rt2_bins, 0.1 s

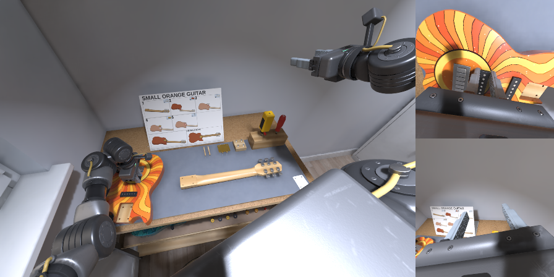R 411 -534 540, 94 -18 -30, -15 -98 12, 75. L 593 55 64, -1 -4 -100, -89 46 0, 22. Base. Camera 120 -38 749, 58 -32 -75, -49 -87 0

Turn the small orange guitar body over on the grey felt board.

0 132 133 126 136 130 130 81 130 129 128 128 128 146 255 128 128 128
